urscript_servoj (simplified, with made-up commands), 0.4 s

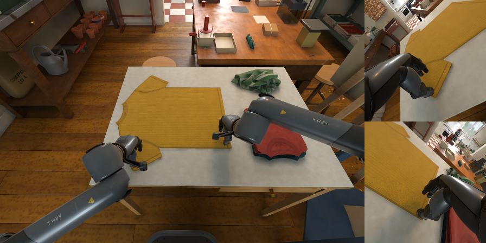R joints 34 68 -50 119 -145 64 -116, 507 -167 788, -1 0 -100, 100 0 -1, 44, tips 17 16 123, 26 77 125, 6 77 125, -15 78 121. L joints -8 49 -40 139 -2 -75 59, 418 169 789, 0 0 -100, -100 1 0, 44, tips 17 -17 124, 26 -77 125, 6 -78 124, -15 -78 121. Torso joints 606. Base. Head 0 52. Camera 148 0 1354, 60 0 -80, 0 -100 0
right: servoj([0.5999, 1.1895, -0.8764, 2.0779, -2.5271, 1.1168, -2.0253])
right: rq_move(137)
right: set_thumb([0.017, 0.016, 0.123])
right: set_index([0.026, 0.077, 0.125])
right: set_middle([0.006, 0.077, 0.125])
right: set_ring([-0.015, 0.078, 0.121])
left: servoj([-0.1376, 0.8620, -0.7049, 2.4261, -0.0402, -1.3061, 1.0230])
left: rq_move(137)
left: set_thumb([0.017, -0.017, 0.124])
left: set_index([0.026, -0.077, 0.125])
left: set_middle([0.006, -0.078, 0.124])
left: set_ring([-0.015, -0.078, 0.121])
set_torso([0.606])
set_base([0.000, 0.000, 0.0000])
set_head([-0.0010, 0.9061])

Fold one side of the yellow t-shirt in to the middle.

right: servoj([0.5930, 1.1552, -0.8962, 2.0418, -2.5628, 1.1048, -2.0171])
right: rq_move(136)
right: set_middle([0.006, 0.078, 0.124])
right: set_ring([-0.016, 0.078, 0.121])
left: servoj([-0.1470, 0.8541, -0.7141, 2.3864, -0.0599, -1.2652, 1.0270])
left: rq_move(136)
left: set_middle([0.006, -0.077, 0.125])
left: set_ring([-0.016, -0.078, 0.121])
set_head([0.0011, 0.9059])
